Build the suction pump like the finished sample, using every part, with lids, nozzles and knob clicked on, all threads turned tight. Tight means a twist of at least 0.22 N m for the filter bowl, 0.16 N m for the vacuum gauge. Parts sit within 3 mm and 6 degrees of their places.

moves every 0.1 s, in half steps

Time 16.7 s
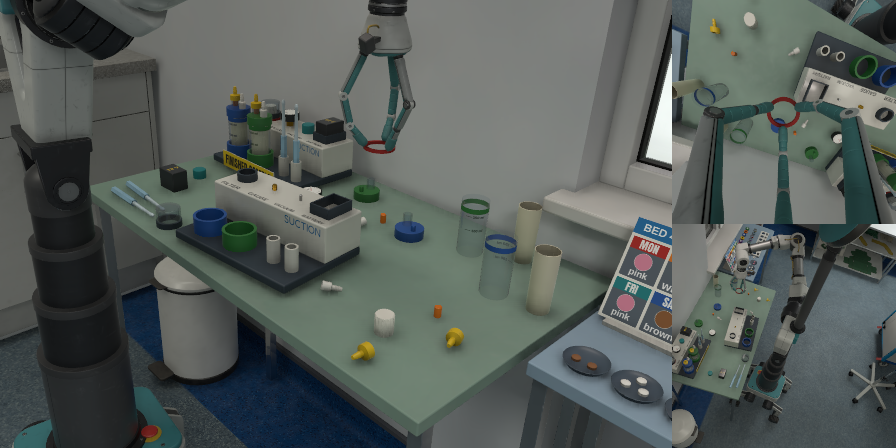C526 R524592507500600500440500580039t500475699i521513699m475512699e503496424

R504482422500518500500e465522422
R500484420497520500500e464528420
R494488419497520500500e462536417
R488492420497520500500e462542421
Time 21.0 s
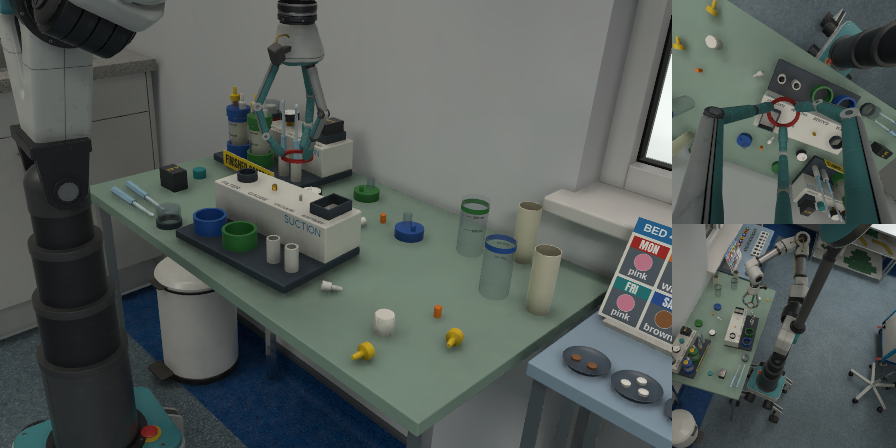C526 R490595502500600500433500574039t500475699i521513699m475512699e498490420

R543504411
R548504394
R549504395e455698366
R540506411e464728399
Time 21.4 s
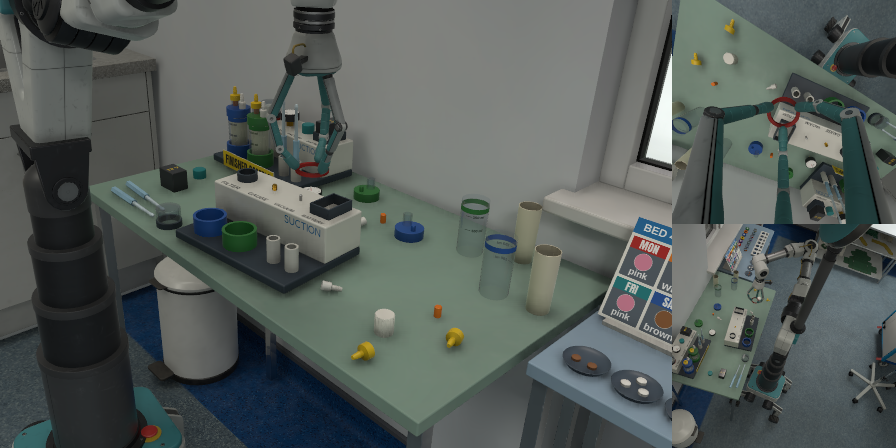C526 R498596487500600501433499574039t500475699i521513699m475512699e492510399

R534506430e476754441
R528504442e477740474
R526502446e473698492
R525502441e462648490
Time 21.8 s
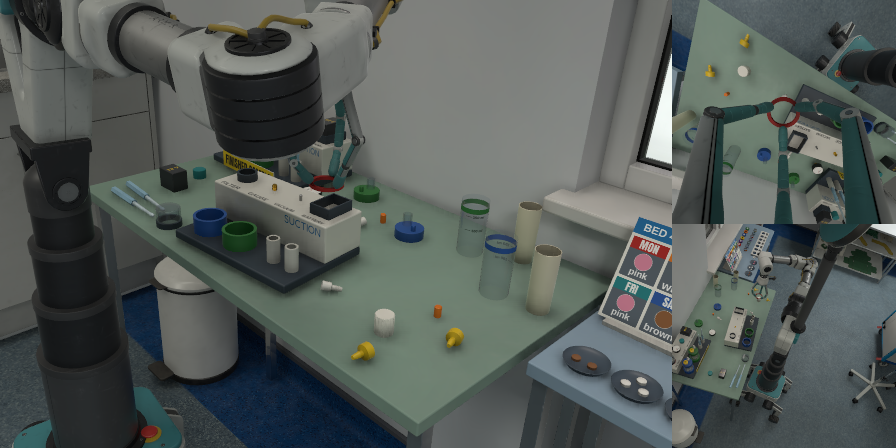C526 R503597477499600502432498574039t500475699i521513699m475512699e488545391

R530502431e450610484
R533504426e442580477
R527502440e454550479
R515500463
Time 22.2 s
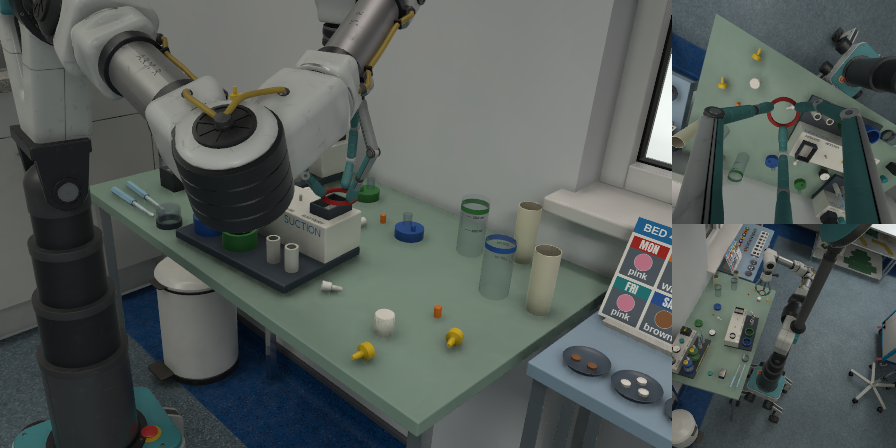C526 R508598466499600501433499574039t500475699i521513699m475512699e481559389

hold
hold
hold
hold
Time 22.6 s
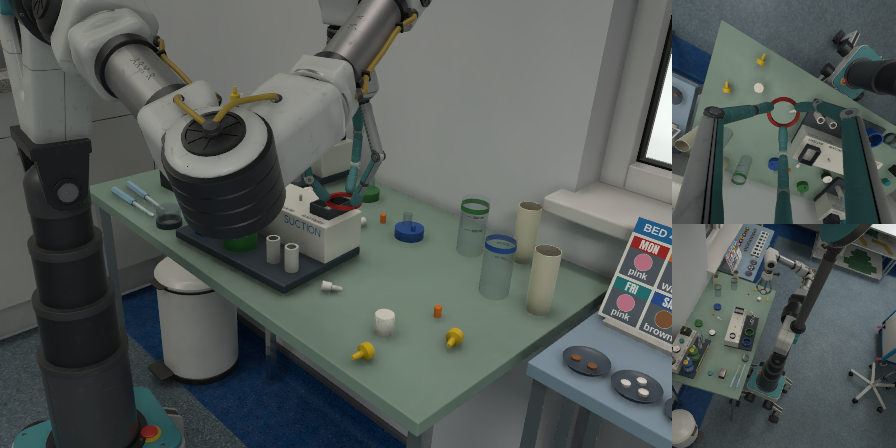C526 R509598464500600500433500574039t500475699i521513699m475512699e480560388

hold
R497498502
R496500505
R496502508e498512504
R493504515e502512506
R492506520e506512508
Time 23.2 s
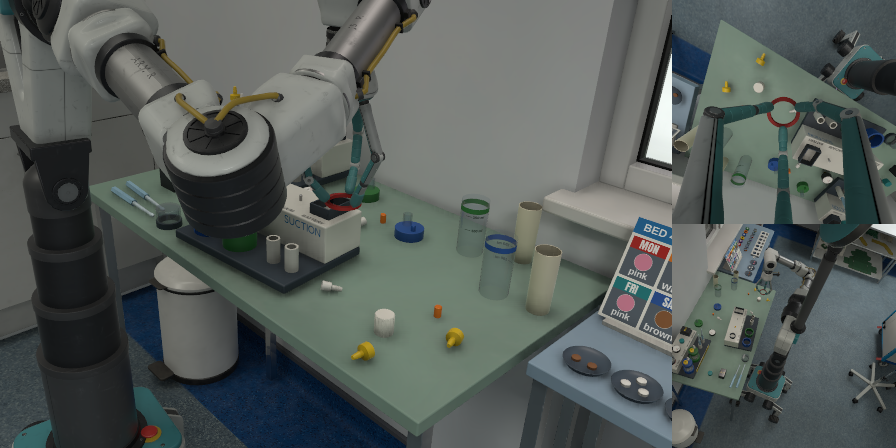C526 R509598465500600500433500574039t500475699i521513699m475512699e480560389

R491508526e508510509
R489510530500502500500e512510514
R488510532e514506512
R487512538e516504513
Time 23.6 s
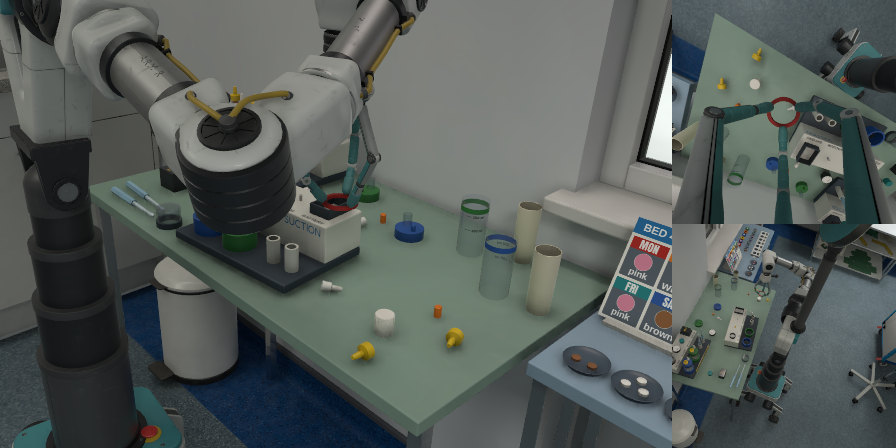C526 R508600468500600500433500574039t500475699i521513699m475512699e483559390

R489512540e519504516
R487510541e520504518
R487508541e521506520
R487508541e522512524
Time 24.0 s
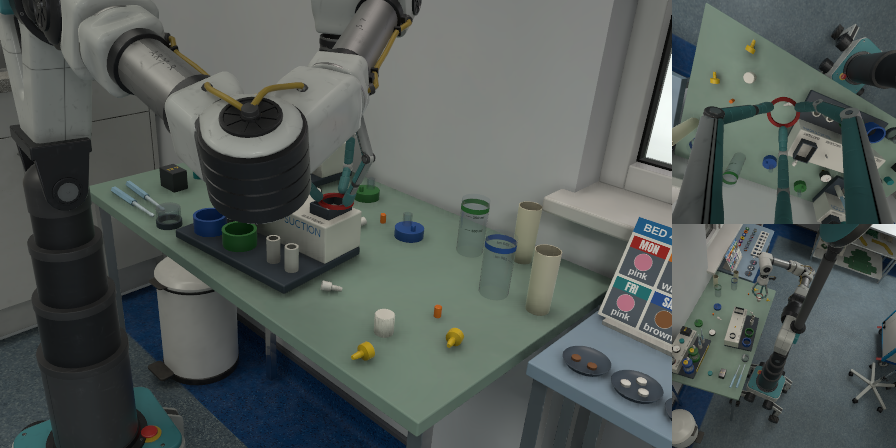C526 R506602474500600500433500575039t500475699i521513699m475512699e487558393

R486508539e520518525
R487506541502498499500e521526530
R485506545e522534536
R484506550e526542545
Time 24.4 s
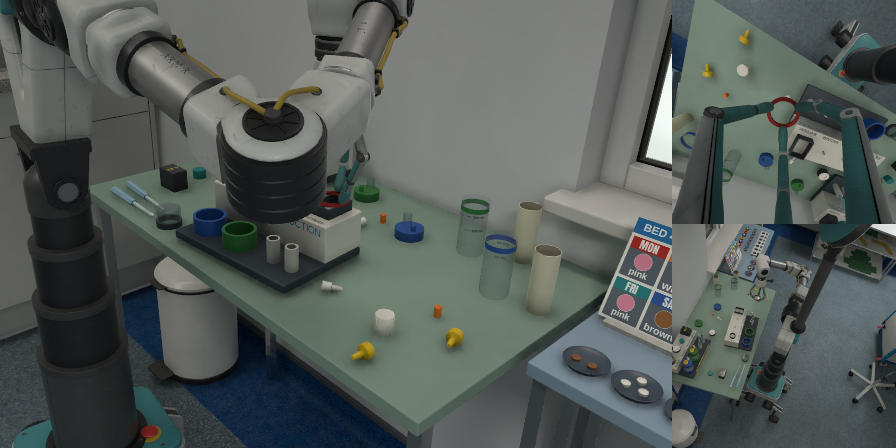C526 R505604480500600500433500574039t500475699i521513699m475512699e491561398

R480506558500496500500
R478506566e537546567
R473504573500494500500e541532569
R472502578500494500500e544516570
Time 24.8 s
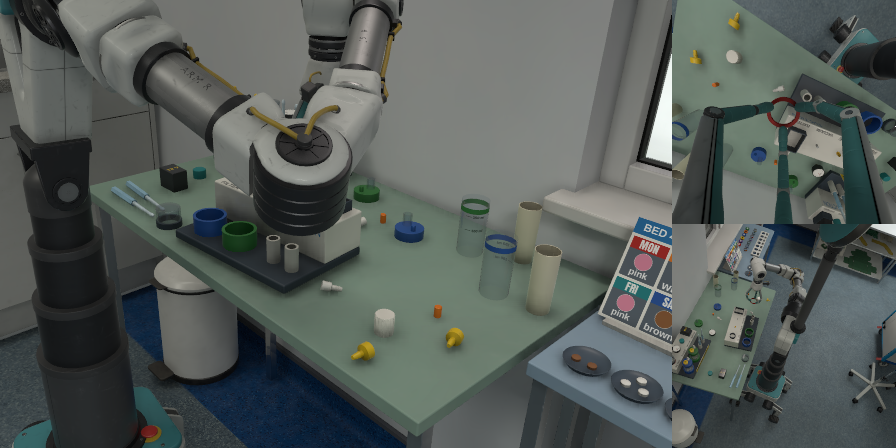C526 R502605489500600500432500573039t500475699i521513699m475512699e497569409

R468500581500492500500e546504570
R465498586500490500500e547496575
R461496591500488500500e548492583
R454492598502486499500e549488595
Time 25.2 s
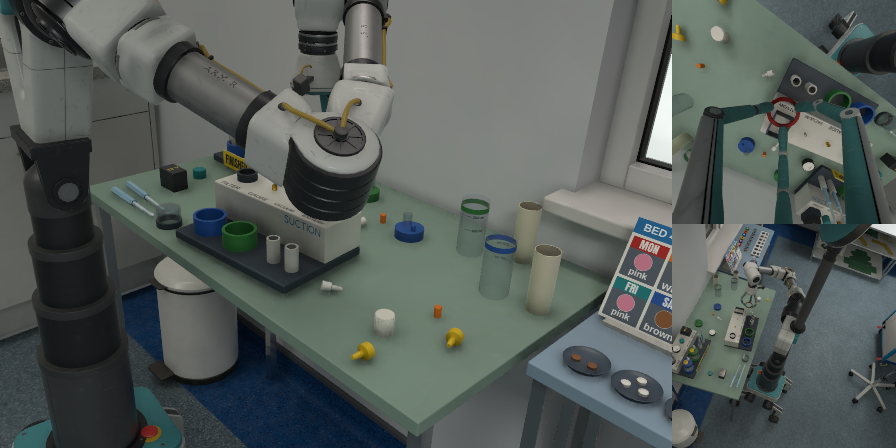C526 R497606502500600500428500570039t500475699i521513699m475512699e505570423

R446488608503484500500e550482611
R434482619503482500500e550482628
R424478626501478502500e547476648
R412474629500474500500e540472662
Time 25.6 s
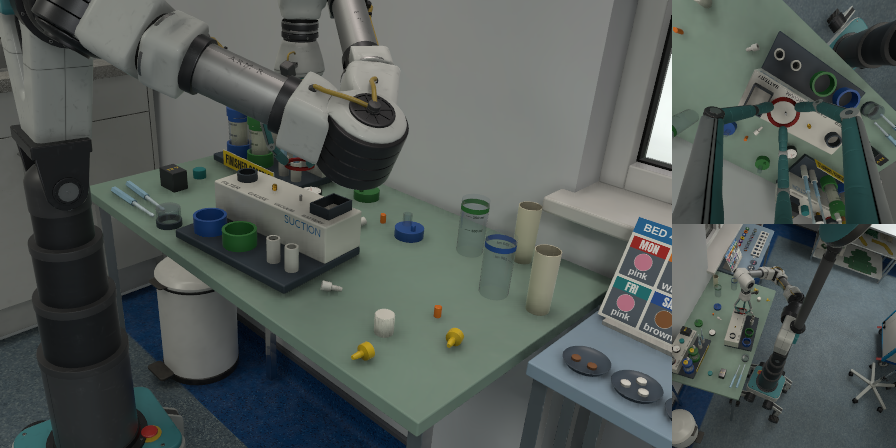C526 R489604519500600500422500563039t500475699i521513699m475512699e513568443

R405474622500470500500e527470664
R402476612500470500500e519462650
R411482589502472499500e513446617
R425490567502478499500e514428583
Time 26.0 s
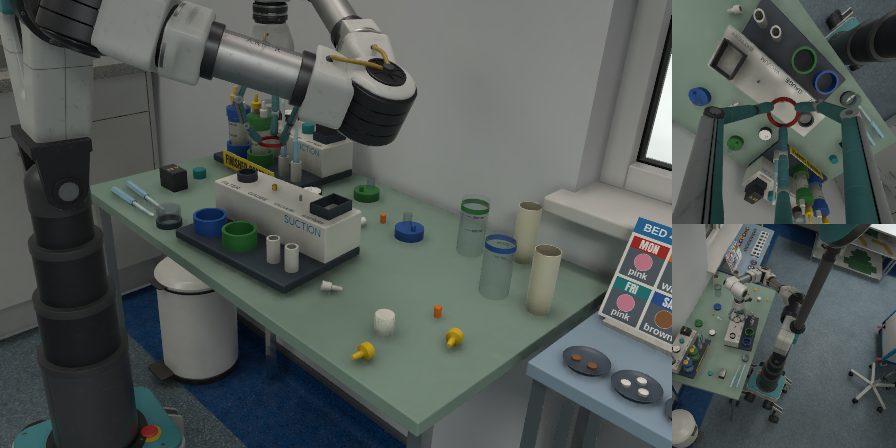C526 R475600538500600500413500550039t500475699i521513699m475512699e517562469

R440496547502482499500e515418550
R454500532501486502500e512416531
R466504521501488502500e512418511
R478506513501490502500e508424501
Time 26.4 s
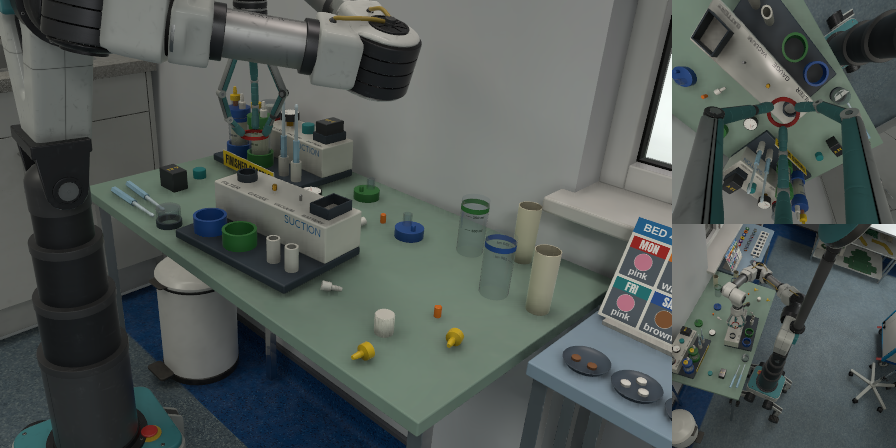C526 R467600544500600500409500542039t500475699i521513699m475512699e519550477

R487508506e508430490
R494508502e505438487
R500506500500498500500e506448481
R502506499e505456482
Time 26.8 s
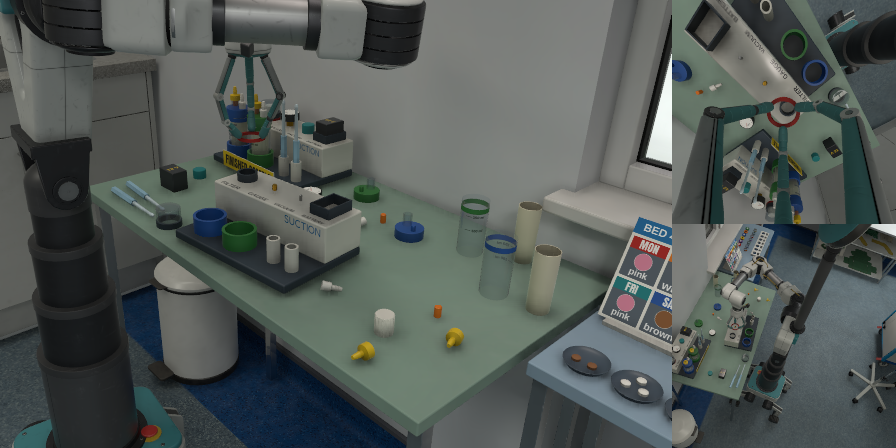C526 R466602545500600500408500540039t500475699i521513699m475512699e520539476

R503504498e503466483
Re503476483
R502500499
hold
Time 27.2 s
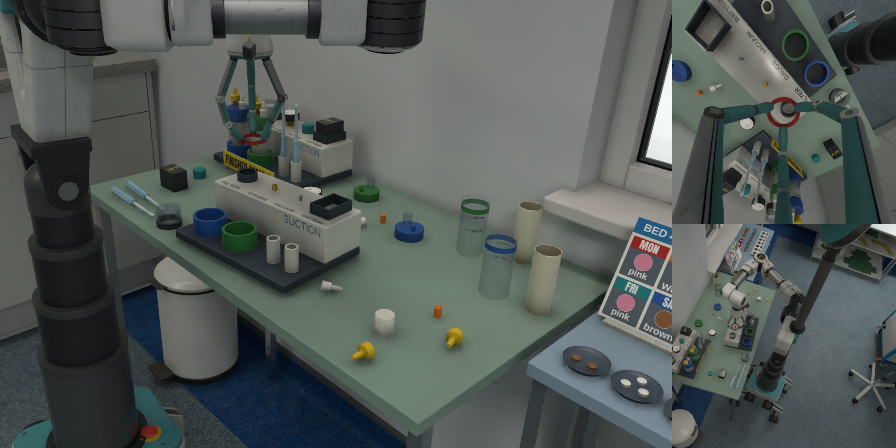C526 R466603544500600500408500539039t500475699i521513699m475512699e520535475

hold
hold
R486528515
R475558527
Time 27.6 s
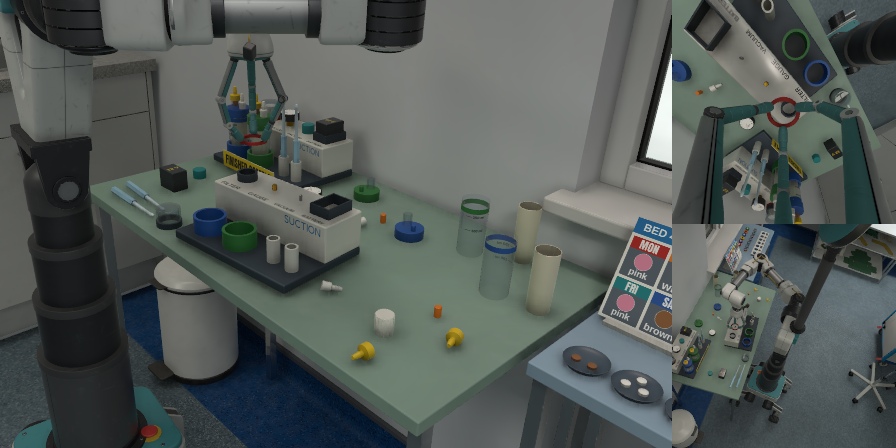C526 R466604545500600500408500539039t500475699i521513699m475512699e520535475

R470582533
R473584531
R482566523
R488542511
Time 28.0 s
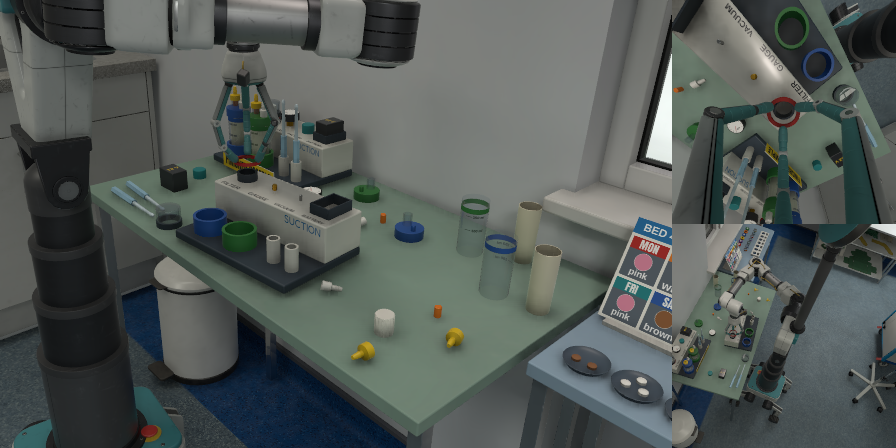C526 R463616550500600500408500539039t500475699i521513699m475512699e519542482

hold
R496508501
hold
hold
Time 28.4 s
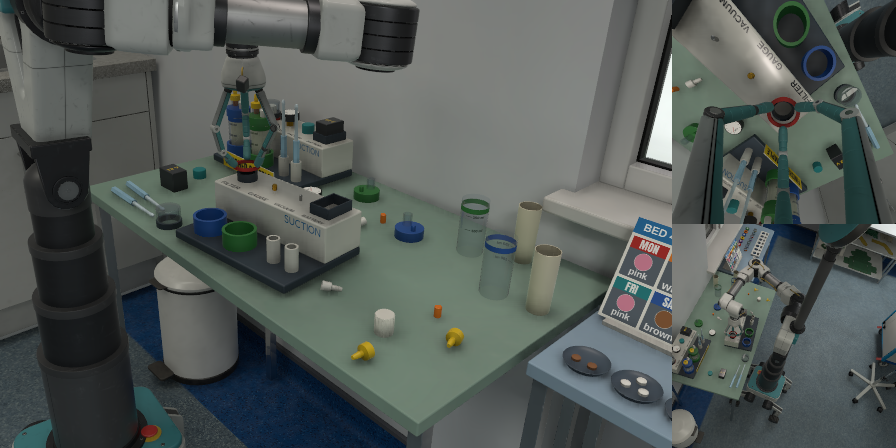C526 R462618550500600500408500539039t500475699i521513699m475512699e519543482

R497498502
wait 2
R498502501
R498506501498500501500
R498512501e503502493
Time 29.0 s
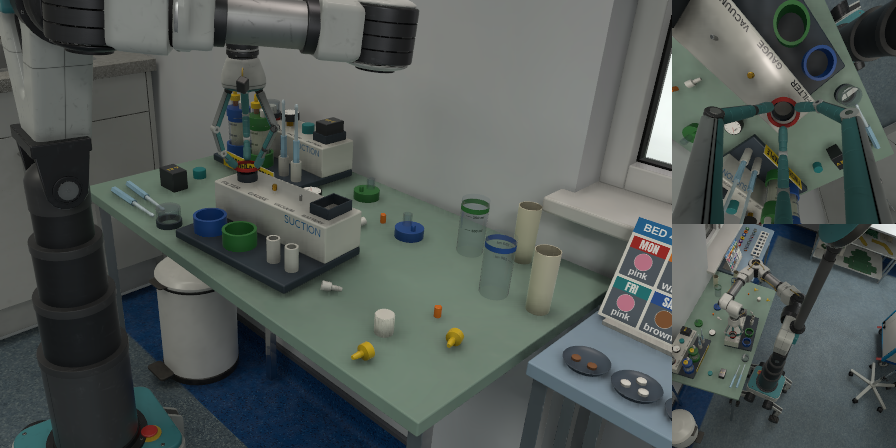C526 R462619550500600500408500539039t500475699i521513699m475512699e519543483

R498512501
R497514502
R497512502
R497514502
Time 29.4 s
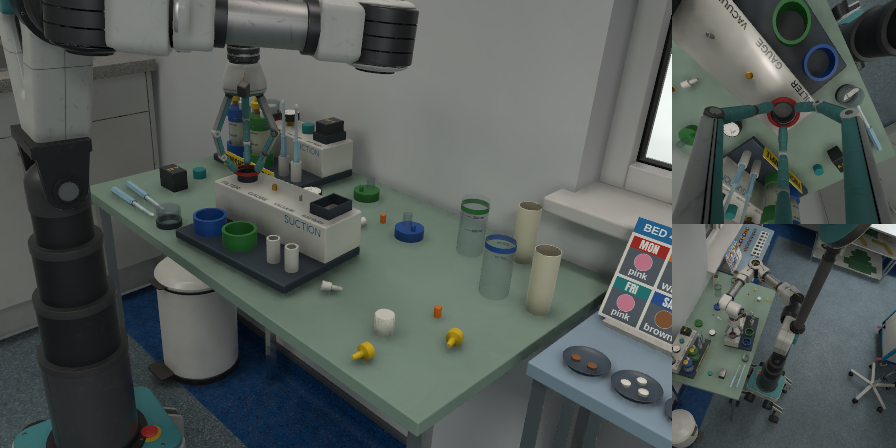C526 R462621550500600499408500539039t500475699i521513699m475512699e519544483

R498514501
R497514500
R497514500
R497514500
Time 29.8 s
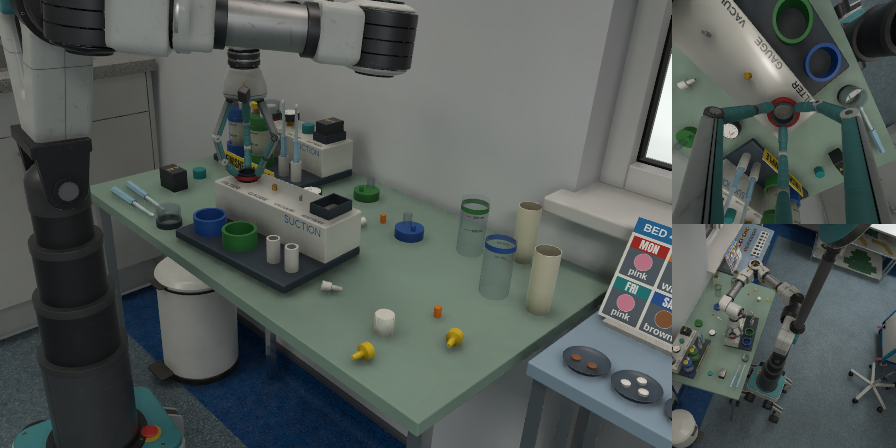C526 R462623550500600499408500539039t500475699i521513699m475512699e519545483

R497512500
R496510501
hold
hold
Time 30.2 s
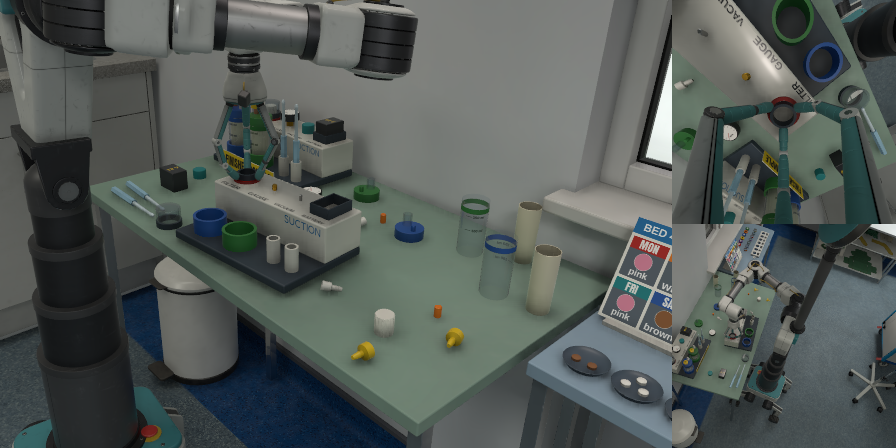C526 R462625550500600499408500539037t500475699i520512698m477513699e519546483

Rt500507498i494496499m507497498
hold
hold
R497498500
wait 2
Rm507495498
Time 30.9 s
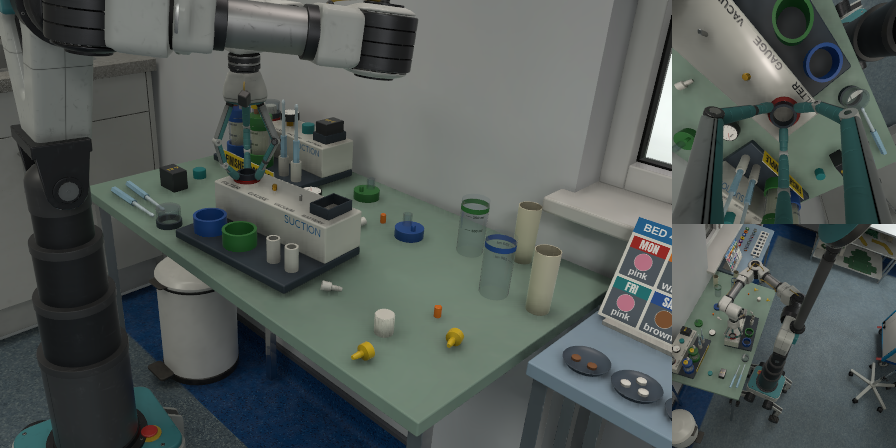C526 R462625550500600499408500539036t500476699i519512698m476513699e519546483

Rt500504499i497498499m504497499
Rt500501500i499500500m501500500
Rt500499500i501500500m499501500
Rt500498500i502501500
Rt500498500i502501500m498501500
Rt500497500i503501500m497502500
Rt500492500i509505500m493504500
Rt500488500i515508501m491506500
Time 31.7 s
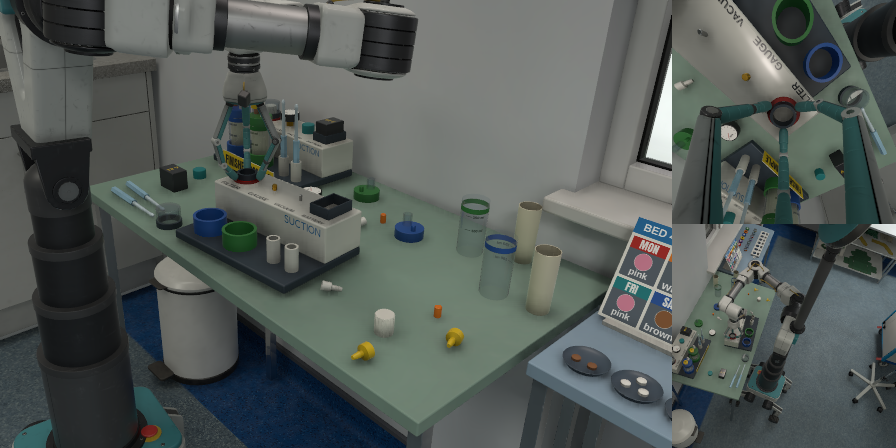C526 R462625550500600499408500539047t500470699i524514698m472515699e519546483

Ri512506501
Ri505503501
Rt500498501m499501501
hold
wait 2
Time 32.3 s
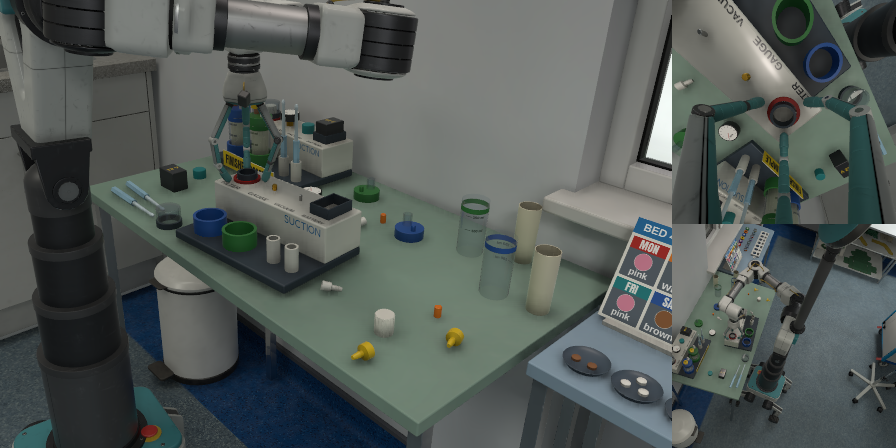C526 R462625550500600499408500539067t500460700i534520699m465520700e519546483

R506468508500498500500
R517442517500492500500
R545438540500468500500
R569458557500442500500
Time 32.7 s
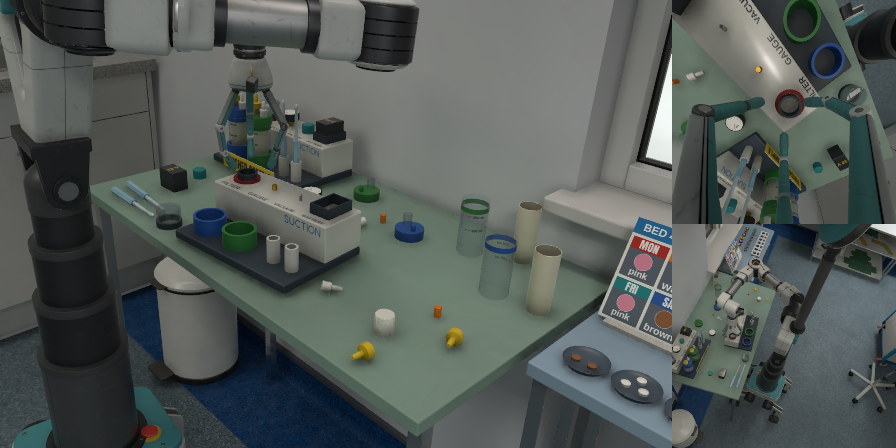C526 R465619552500600499406500535067t500460700i534520699m465520700e519543483

R585488570500420500500
R590510574500410500500
R589522572502406499500
R588532570502404499500
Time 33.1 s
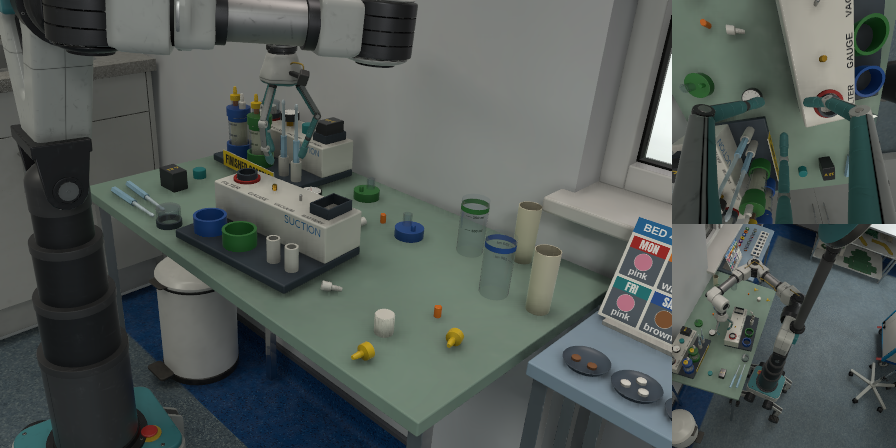C526 R480619564499600499401499486067t500460700i534520699m465520700e519542485

R586548567503404500500
R581566563502408499500
R560580548502432499500
R538582530502458499500
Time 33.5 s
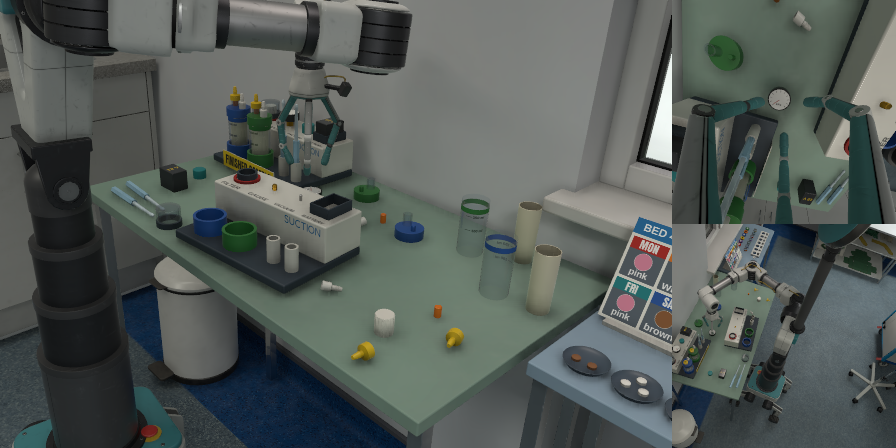C526 R492629574499600499417499444067t500460700i534520699m465520700e517546489

R515566514
R505542504
hold
hold
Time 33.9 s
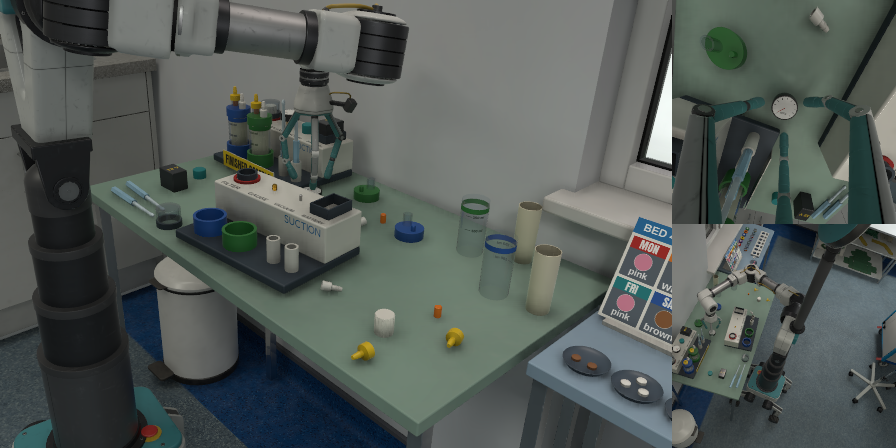C526 R494637575499600499420499440067t500460700i534520699m465520700e516550490

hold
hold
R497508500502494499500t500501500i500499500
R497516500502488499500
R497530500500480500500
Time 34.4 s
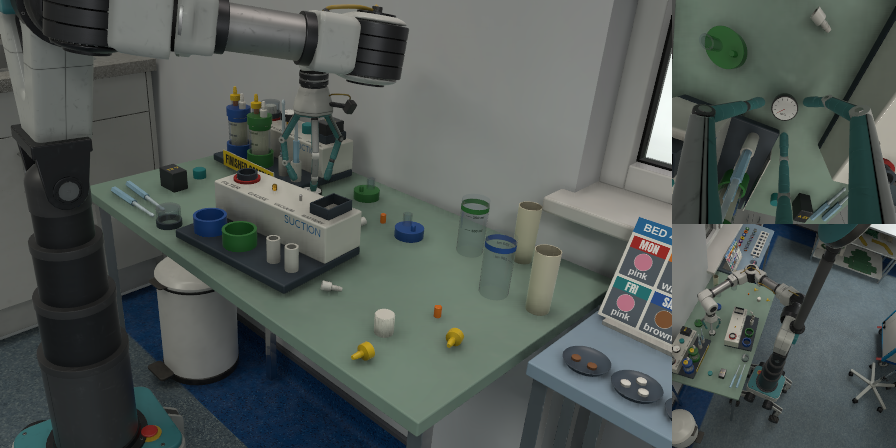C526 R494638575500600500421500438067t500460700i535520699m465520700e516551490

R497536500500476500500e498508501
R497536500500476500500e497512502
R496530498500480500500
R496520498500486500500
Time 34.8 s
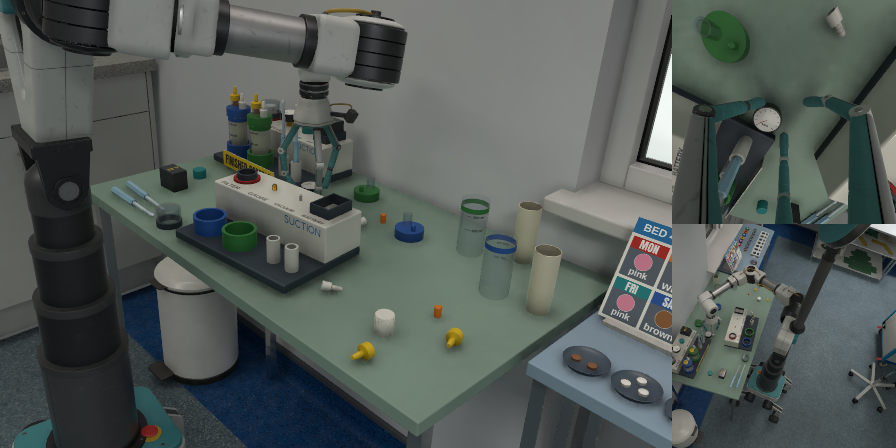C526 R494643574499600500429499429067t500461700i535520699m465520700e516552490

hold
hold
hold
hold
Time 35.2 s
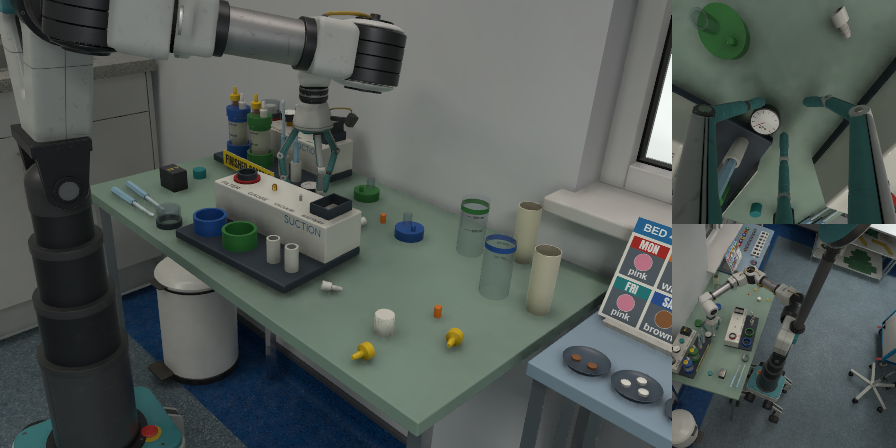C526 R494645574499600500432499427067t500461700i535520699m465520700e516553490

R499470513503486500500t500499500i500501500
R497446524507470503500
R496440537508460504500
R496458539508458504500
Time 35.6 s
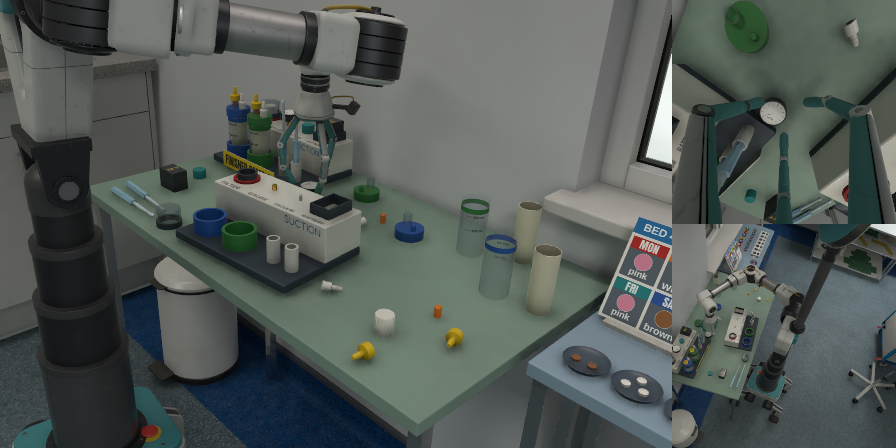C526 R493639578498600502443501418067t500460700i534520699m465520700e516551491

R497478534505468504500
R497488524504480502500
R498494511
hold
